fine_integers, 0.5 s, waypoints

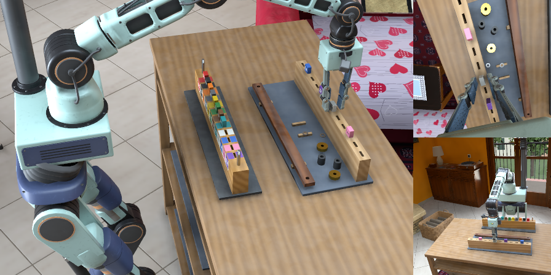R 700 -10 107, 0 0 -100, -100 -1 0, 30. Base. Camera 57 -1341 1169, 17 76 -63, 97 -23 -1
70021,-1046,10743,22288,-22117,0,3008,0,0,0

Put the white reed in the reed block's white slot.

70076,-1014,10844,22305,-22138,54,808,-4,-1,0
